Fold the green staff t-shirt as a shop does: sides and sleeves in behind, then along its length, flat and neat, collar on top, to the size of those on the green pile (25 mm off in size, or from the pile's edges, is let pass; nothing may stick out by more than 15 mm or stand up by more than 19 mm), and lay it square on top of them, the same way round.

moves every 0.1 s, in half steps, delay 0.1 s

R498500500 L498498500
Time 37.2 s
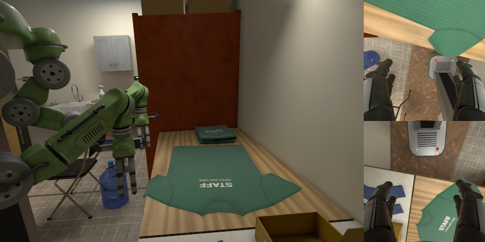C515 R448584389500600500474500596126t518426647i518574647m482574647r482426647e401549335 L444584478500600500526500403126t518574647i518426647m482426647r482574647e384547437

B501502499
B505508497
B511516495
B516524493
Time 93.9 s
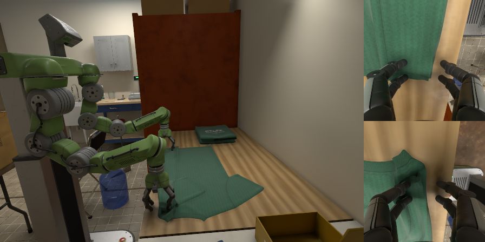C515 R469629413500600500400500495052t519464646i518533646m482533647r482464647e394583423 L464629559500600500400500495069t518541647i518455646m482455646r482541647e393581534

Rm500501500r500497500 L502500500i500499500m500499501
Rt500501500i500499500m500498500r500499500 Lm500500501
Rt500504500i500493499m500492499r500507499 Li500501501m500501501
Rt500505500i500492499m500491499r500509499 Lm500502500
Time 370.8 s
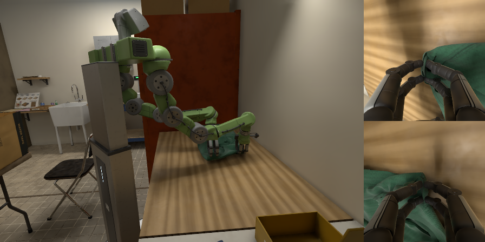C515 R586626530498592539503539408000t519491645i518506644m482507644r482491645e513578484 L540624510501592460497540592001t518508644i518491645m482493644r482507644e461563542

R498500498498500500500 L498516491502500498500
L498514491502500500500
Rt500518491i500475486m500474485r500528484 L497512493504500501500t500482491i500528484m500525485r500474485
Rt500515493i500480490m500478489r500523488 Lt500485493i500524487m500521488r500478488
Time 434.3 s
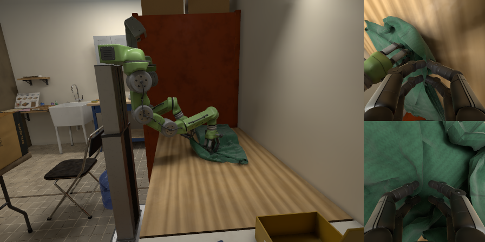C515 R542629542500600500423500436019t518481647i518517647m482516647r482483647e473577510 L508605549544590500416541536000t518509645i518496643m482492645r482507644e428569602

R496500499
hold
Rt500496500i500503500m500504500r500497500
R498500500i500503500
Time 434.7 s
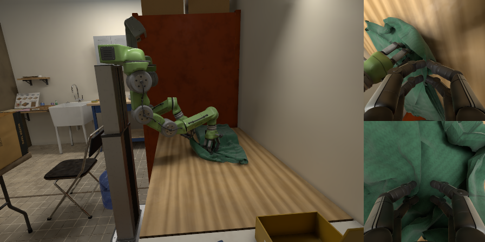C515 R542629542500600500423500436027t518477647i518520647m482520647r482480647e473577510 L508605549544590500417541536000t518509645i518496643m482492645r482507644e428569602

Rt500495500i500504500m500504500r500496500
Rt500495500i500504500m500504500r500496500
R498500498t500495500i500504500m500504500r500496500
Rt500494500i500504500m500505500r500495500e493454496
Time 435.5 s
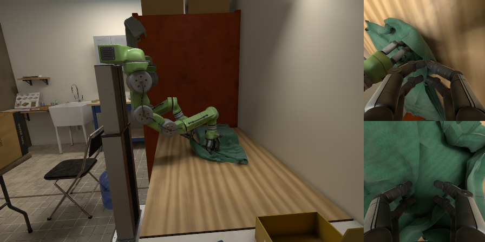C515 R542629541500600500423500436044t518468646i518528647m482528647r482472647e473577510 L508604549544590499416541536000t518509645i518496643m482492645r482507644e428569602

R504456493t500502500i500502500m500502500r500498500
R506452491500496500500
R507456487500496500500t500502500m500501500 L498500500502498502500
R508462483500494500500
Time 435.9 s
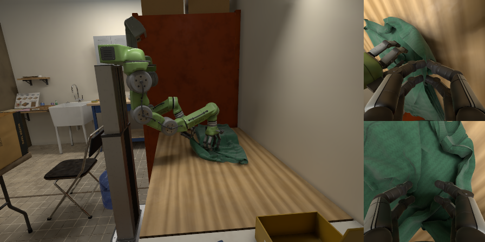C515 R543620540500600500425500434044t518469646i518530647m482530647r482470647e474573509 L508604549543590501415540535000t518509645i518496643m482492645r482507644e429569601

R508466481500490500500
R511470476500488500500
R513472468500486500500
R515472458500486500500
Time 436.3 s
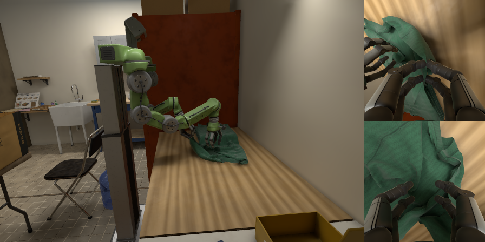C515 R546613534500600500431500427044t518470647i518530647m482530647r482470647e476570508 L508605549542591501415539534000t518509645i518496643m482492645r482507644e429569601

R518472453500486500500
R520474445498486500500
R521476439498486500500
R523476433500486500500
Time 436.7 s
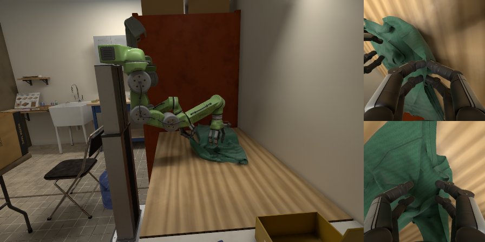C515 R550608525500600500438500421044t518470647i518530647m482530647r482470647e478566505 L508605549542591501415539534000t518509645i518496643m482492645r482507644e429569601

R526476428500486500500
R527478422500486500500
R527480422498486500500
R526482426498488500500
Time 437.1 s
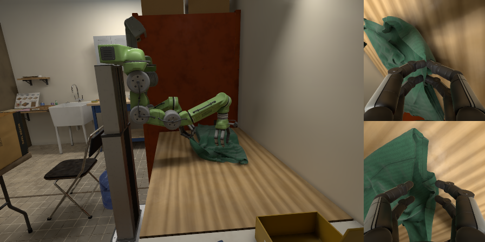C515 R555604509500600501446500416044t518470647i518530647m482530647r482470647e482561499 L508605549542591501415539534000t518509645i518496643m482492645r482507644e429569601

R522486437498490500500
R516490454500492500500
R508494471
R503496486
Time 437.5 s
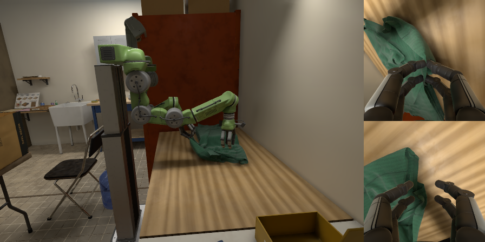C515 R559602497499600501452500412044t518470647i518530647m482530647r482470647e485558496 L508605549542591501415539534000t518509645i518496643m482492645r482507644e429569601

hold
hold
hold
hold
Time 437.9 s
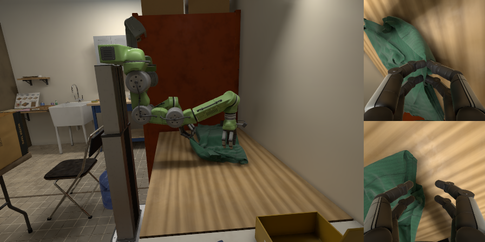C515 R560601496500600500452500412044t518470647i518530647m482530647r482470647e485558496 L508605549542591501415539534000t518509645i518496643m482492645r482507644e429569601

hold
R498500502
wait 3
R499498504
R500498510t500501500i500499500m500499500r500501500
R500500518500502500500
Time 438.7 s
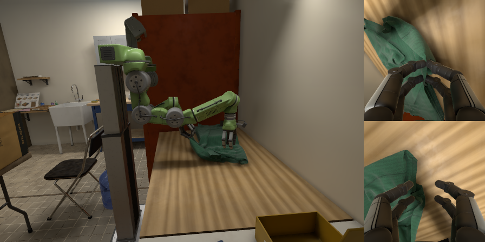C515 R560601497500600500452500412044t518470647i518530647m482530647r482470647e485558496 L508605549542591501415539534000t518509645i518496643m482492645r482507644e429569601

R499500524500506500500t500502500i500497500m500498500r500502500
R501502533500508500500t500504499i500494499m500495499r500506499
R503502542500510498500t500502500i500498500m500498500r500502500
R504504550500510498500t500503499i500496499m500496499r500504499
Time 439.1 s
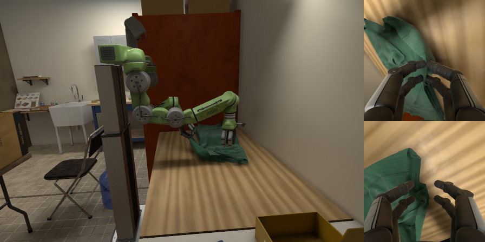C515 R560602503500600500449500414037t518473646i518526646m482527646r482473646e486559498 L508605549542591501415539534000t518509645i518496643m482492645r482507644e429569601

R502508556500512500500t500507499i500490498m500490498r500510498
R503510560500514500500t500501500i500499500m500500501r500501500
R505510560500514500500t500505499i500492498m500493498r500508498
R506510559500514498500t500500501i500501501m500501501r500499501
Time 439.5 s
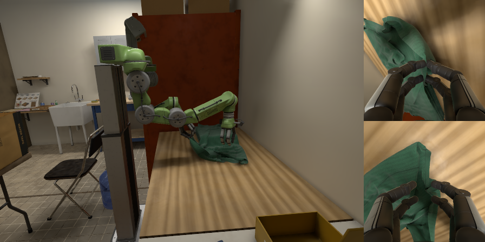C515 R562604515500600500441500419028t518477646i518521646m482522646r482479646e489560503 L508605549542591501415539534000t518509645i518496643m482492645r482507644e429569601

R504512558500514498500t500503500i500496500m500495499r500504500
R502514558500514500500t500509497i500488496m500487496r500513496
R504514556500514500500t500503500i500499501m500498501r500501501
R506516559500512500500t500502500i500497500m500498500r500503500
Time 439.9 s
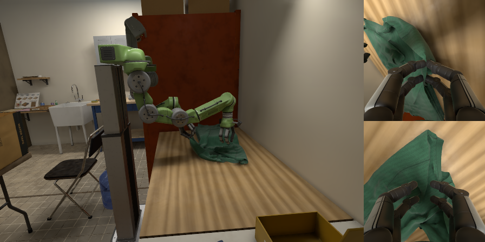C515 R563607527499600499433499426015t518483645i518514644m482515644r482486644e491561509 L508605549542591501415539534000t518509645i518496643m482492645r482507644e429569601

R505518562500512502500t500497502i500505503m500505503r500495503
R505518564497514503500t500499501i500500501m500500501r500500501
R507520565497514503500t500504499i500494498m500494498r500506498
R505524562497514503500t500500501i500501500m500501500r500499500
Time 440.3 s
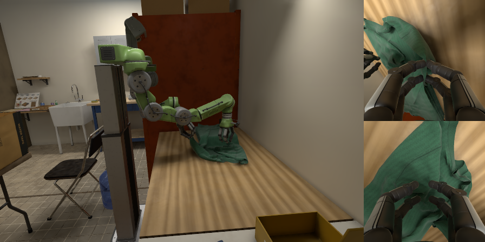C515 R565611540497600497426496433019t518481646i518516646m482517646r482484646e496560516 L508605549542591501415539534000t518509645i518496643m482492645r482507644e429569601

R505528554498514502500t500504499i500494498m500495498r500506498
R503530542498514502500t500500501i500502502m500502502r500498502
R502534527498512502500t500502499i500498500m500498500r500502500
R499540512500508502500t500507498i500492497m500492497r500509497
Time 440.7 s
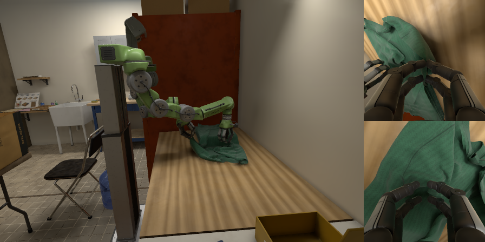C515 R566617550494600495420492441013t518484646i518513646m482514645r482487646e500558522 L508605549542591501415539534000t518509645i518496643m482492645r482507644e429569601

R497544503500504500500t500501500i500499500m500499500r500501500
R498542498t500503499i500495498m500495498r500505498
R498536498t500497502i500506503m500506503r500493503
R498526498
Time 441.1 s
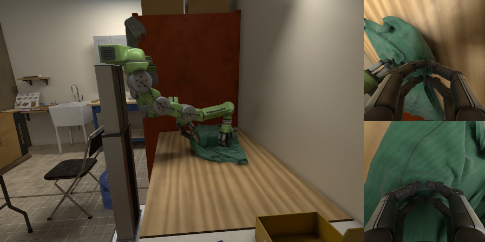C515 R566627551493600495418491443006t518487645i518509644m482510644r482491645e501559523 L508605549542591501415539534000t518509645i518496643m482492645r482507644e429569601

R498516500t500495501i500508502m500507502r500492502
R497506497502500498500
R493502496503500497500
R491502494t500494501i500506500m500505500r500492501
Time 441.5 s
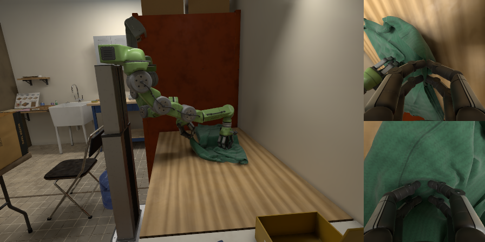C515 R566629551493600496418492443015t518484646i518516646m482516646r482485646e500561522 L508605549542591501415539534000t518509645i518496643m482492645r482507644e429569601

R493502494503500497500t500494501r500492501
R493502494t500491501i500509501m500508501r500489501
R493502494t500492501i500508501m500508501r500490501
Rt500492501i500508501m500508501r500491501
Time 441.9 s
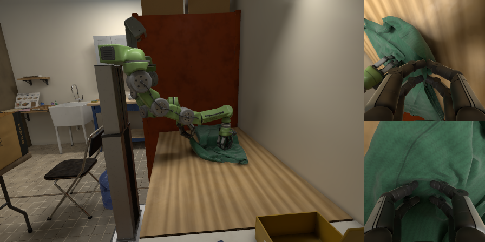C515 R565629551496600497418495443026t518479646i518521646m482520646r482479646e498563521 L508605549542591501415539534000t518509645i518496643m482492645r482507644e429569601

R497502497500500500500r500493501e498492500 Le500502500
Rt500492501i500507500m500506501r500490501
R496502499t500496500i500503500m500502500r500495500
R493504496500500500500t500498500r500497500
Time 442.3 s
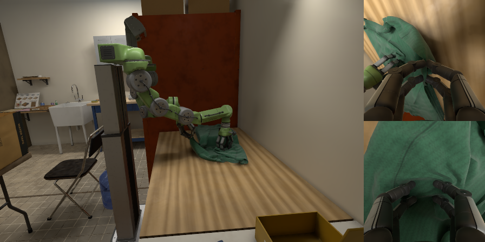C515 R565629550496600497418495443038t518473647i518527647m482527647r482473646e497562520 L508604549542591501415539534000t518509645i518496643m482492645r482507644e429569601

R491504494500500498500m500501500r500499500
R491502494t500498500i500502500m500503500r500498501
R491502494t500497500i500503500m500505500r500497501
R491502494500500500500m500503500
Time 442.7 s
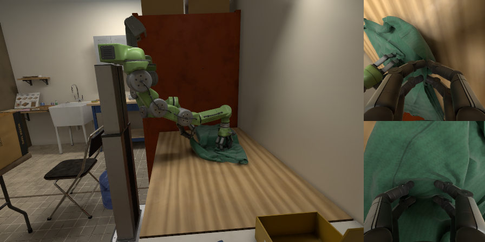C515 R564629550497600498418497443040t518471646i518528646m482528647r482471646e495564519 L508605549542591501415539534000t518509645i518496643m482492645r482507644e429569601

R491502494t500495500i500507500m500504500r500495500
R491504494500500500500i500506500m500502500
R491504494t500492500i500509500m500505500r500493500
R491502494t500495500m500503500r500495500
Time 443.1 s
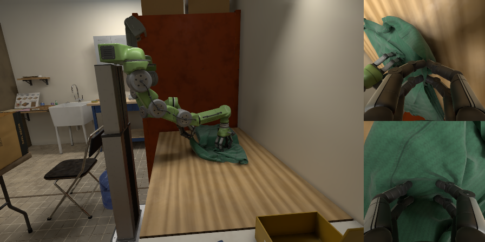C515 R563629549498600498418497443049t518467646i518532646m482531647r482467646e494565519 L508605549543590502415540535000t518509645i518496643m482492645r482507644e429569601

R491502494500500500500t500491500i500510500m500506500r500492500
R491502494t500494500m500504500
R491504494t500492500i500510500m500506500r500490500
R491504496t500494500
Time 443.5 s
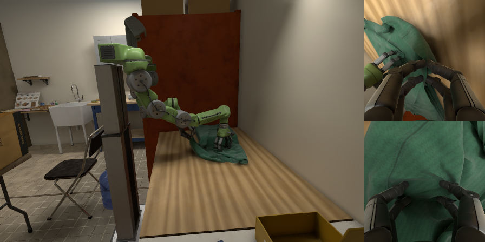C515 R562629548499600499418498443065t518459646i518540646m482536647r482461646e492567518 L508605550544590503416541536000t518509645i518496643m482492645r482507644e429570602

R491502496500500500500t500493500i500509500m500506500r500490500
R491502494i500508500m500505500r500491500
R491504494t500494500i500509500m500506500r500491500
R491502494t500495500i500507500m500506500r500492500
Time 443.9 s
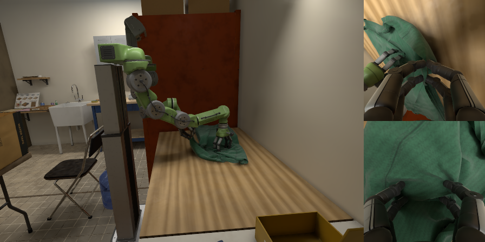C515 R561629548499600499418498443080t518452646i518549646m482541647r482453646e491568517 L508605550545589502417541537000t518509645i518496643m482492645r482507644e428570602

R491502494500500500500t500497500i500501500m500506500r500492500
R491502494t500498501m500507500r500492500
R491502496t500498501m500508500r500493500
R493502496m500508500
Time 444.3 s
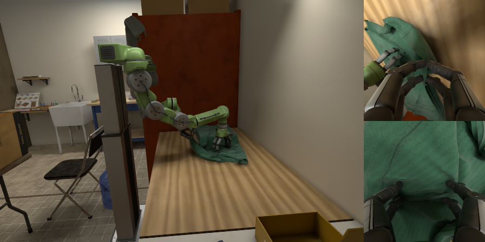C515 R560630547499600499418499443087t518447647i518551646m482548647r482445646e490569516 L508605549545589500417541537000t518509645i518496643m482492645r482507644e428570602

R493502496t500497500i500503501m500510500r500495500
R491502494t500498499m500510499
R491502494t500496499i500507501m500512499r500495499
R491504494
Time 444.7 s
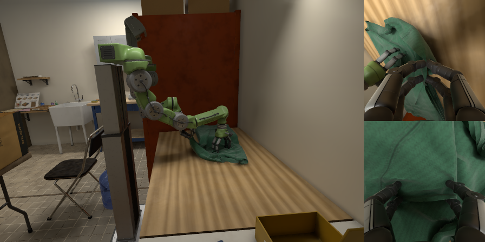C515 R559629546499600499418499443093t518444646i518553647m482555647r482442647e489569516 L508604549544590500416541536000t518509645i518496643m482492645r482507644e428569602

R491502494t500495500i500509500m500511499r500494499
R491502494t500496500i500508499m500507499
Rm500505499r500497500
Rm500502499r500499500e497462497
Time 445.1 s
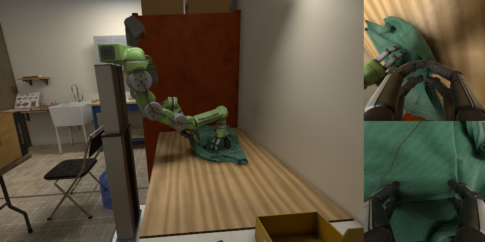C515 R558630545499600499418499443102t518440646i518558647m482563646r482438646e488570515 L508604549544590500416541536000t518509645i518496643m482492645r482507644e428569602

R496502499500500500500t500501500i500506499m500503500
Rt500506501i500496501m500493502r500508502
Rt500511501i500489501m500486502r500514502
Rt500515501i500481501m500479502r500521502
Rt500514500i500480500m500479501r500521501
